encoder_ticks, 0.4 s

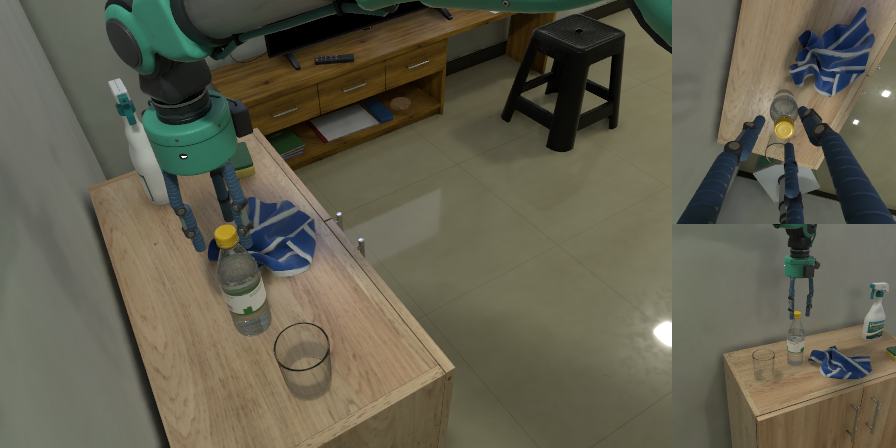R joints -68 47 16 50 0 68 141, 384 884 1017, 0 0 -100, 96 29 0, 60. Torso joints 143. Camera -75 538 1532, 68 26 -69, 28 -96 -8
1272,2577,2232,2615,2048,2817,3655,60,143

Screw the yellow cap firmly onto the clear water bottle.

1273,2571,2228,2616,2047,2827,3656,60,143
